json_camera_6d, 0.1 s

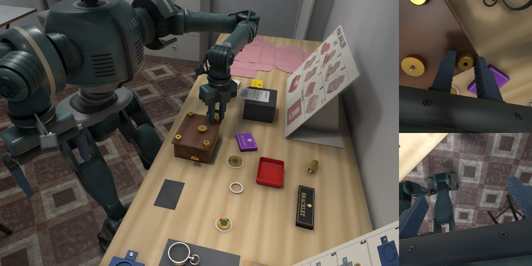R -279 75 575, -2 77 63, -64 48 -60, 110. L 56 -53 953, -2 78 63, 87 -30 39, 27. Base. Camera 646, 2 -77 -63
{"right": {"position": [-0.279, 0.075, 0.575], "rotation": [0.771, 0.414, -0.484, -0.637, 0.481, -0.603], "gripper": 0.110}, "left": {"position": [0.056, -0.053, 0.953], "rotation": [-0.493, -0.557, 0.669, 0.870, -0.298, 0.393], "gripper": 0.027}, "base": [0.000, 0.000, 0.000]}

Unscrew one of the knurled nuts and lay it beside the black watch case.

{"right": {"position": [-0.279, 0.075, 0.575], "rotation": [0.771, 0.414, -0.484, -0.637, 0.481, -0.603], "gripper": 0.110}, "left": {"position": [0.056, -0.053, 0.953], "rotation": [-0.014, -0.633, 0.774, 1.000, 0.008, 0.024], "gripper": 0.027}, "base": [0.000, 0.000, 0.000]}
